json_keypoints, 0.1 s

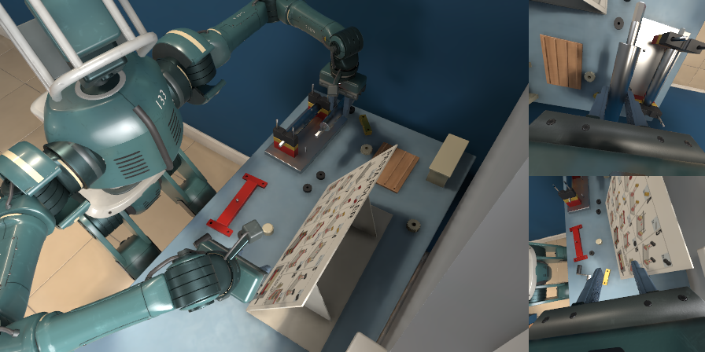R 458 -90 278, -7 57 -82, 100 5 -5, 50. L 345 447 165, 0 1 -100, -100 2 0, 29. Base. Camera 698 -301 950, -40 45 -80, 81 59 -7
{"right": {"points": [466.2, -158.0, 376.6, 422.8, -91.8, 279.9, 492.9, -88.5, 276.2]}, "left": {"points": [344.8, 446.7, 285.4, 320.6, 448.0, 165.3, 369.9, 446.9, 165.5]}, "base": [0.0, 0.0, 0.000]}

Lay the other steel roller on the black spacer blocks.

{"right": {"points": [465.8, -158.3, 376.8, 422.5, -92.1, 279.9, 492.7, -88.8, 276.3]}, "left": {"points": [302.3, 440.0, 299.9, 282.2, 441.5, 180.0, 321.2, 440.3, 179.8]}, "base": [-0.1, 0.1, 0.000]}
